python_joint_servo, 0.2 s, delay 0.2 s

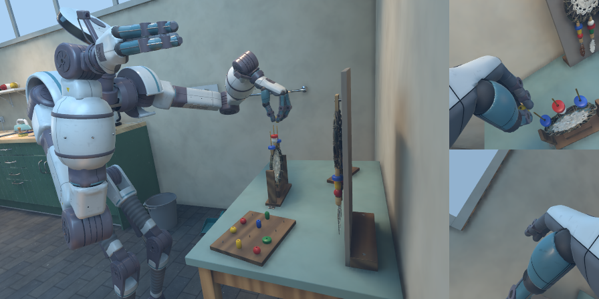R joints 68 14 4 132 19 -82 101, 739 -226 596, 73 68 3, 68 -72 -9, 119, tips 21 -14 152, 30 130 154, 6 130 155. L joints 77 64 -32 122 54 -92 50, 680 356 317, 0 0 -100, -99 -16 0, 3, tips 22 -47 153, 33 -67 154, 9 -73 154. Torso joints 423. Base. Camera 1161 -660 501, -58 77 -25, 81 57 -13
right.servo_j([1.183, 0.253, 0.073, 2.305, 0.333, -1.435, 1.757])
right.gripper.move(0.119)
right.move_thumb(0.021, -0.014, 0.152)
right.move_index(0.030, 0.130, 0.154)
right.move_middle(0.006, 0.130, 0.155)
left.servo_j([1.345, 1.114, -0.566, 2.126, 0.947, -1.614, 0.868])
left.gripper.move(0.003)
left.move_thumb(0.022, -0.047, 0.153)
left.move_index(0.033, -0.067, 0.154)
left.move_middle(0.009, -0.073, 0.154)
torso.move(0.423)
base.move(0.000, 0.000, 0.000)

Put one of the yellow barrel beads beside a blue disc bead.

left.servo_j([1.348, 1.094, -0.578, 2.137, 0.927, -1.632, 0.893])
left.gripper.move(0.000)
left.move_thumb(0.023, -0.057, 0.150)
left.move_index(0.032, -0.064, 0.153)
left.move_middle(0.008, -0.064, 0.151)
